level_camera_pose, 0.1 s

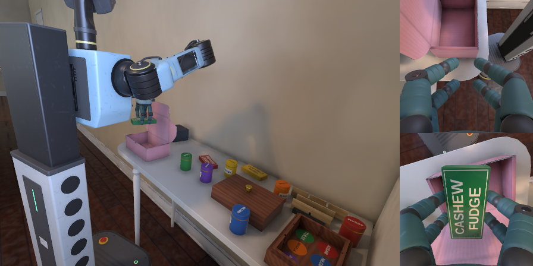R -254 273 932, 1 100 -1, -51 1 86, 49, tips 19 -32 131, 19 32 131, -19 32 131, -19 -32 131. L -401 290 1073, 45 77 -46, -71 0 -70, 20, tips 19 18 131, 19 -18 131, -19 -18 131, -19 18 131. Base. Camera 1217, 3 32 95, 100 -10 0
R437568483501600499449501586049t500500500i500500500m500500500r500500500 L400573518545577454429500430020t500500500i500500500m500500500r500500500 B500500500

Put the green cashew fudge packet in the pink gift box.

R432581491500600500435500576034t500508499i500486497m500486497r500514497 L400573518546576454429500430020
